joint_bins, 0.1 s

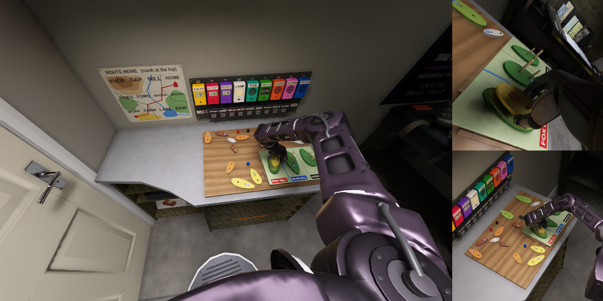R joints 82 41 -128 66 77 -76 144, 490 -395 79, 0 1 -100, -33 -94 -1, 38, tips 12 13 105, 18 64 105, 3 64 105, -10 61 102, -23 59 92. Torso joints 786. Base. Head -17 50. Camera 125 -26 683, 62 -19 -77, -29 -96 0

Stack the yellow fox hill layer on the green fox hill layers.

125 127 129 125 128 129 127 74 128 128 128 128 128 128 128 128 128 128 128 128 128 128 128 128 128 128 128 128 128
